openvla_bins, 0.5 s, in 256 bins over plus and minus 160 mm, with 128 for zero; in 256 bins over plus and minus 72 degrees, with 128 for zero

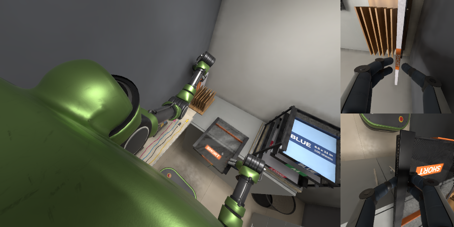R 402 343 768, -25 23 94, -74 -67 -4, 0, tips 0 -5 142, 12 12 143, -12 8 145. L 236 -277 903, 32 33 89, -73 -51 45, 17, tips 0 18 145, 12 -17 146, -12 -17 146. Base. Camera 857, 0 -55 -84

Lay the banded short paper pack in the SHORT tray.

128 128 128 128 128 128 0 128 127 130 128 127 128 128 128 128 128 138 145 128 128 128 12 128 122 128 128 133 128 128 133 128 128 128 128
